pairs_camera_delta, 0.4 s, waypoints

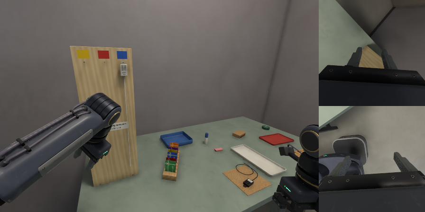R 341 286 340, 0 96 29, 100 0 1, 110. L -247 178 454, -47 75 46, -77 -60 19, 50. Base. Camera 1353, 0 -96 -29

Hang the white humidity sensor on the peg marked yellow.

R: position x=+0 y=+0 z=+0 rotation rx=+0.1 ry=+0.0 rz=+0.0 | L: position x=+20 y=-52 z=+9 rotation rx=+5.1 ry=+9.3 rz=+23.9 | base forward=+0 left=+0 turn_left=+0.0
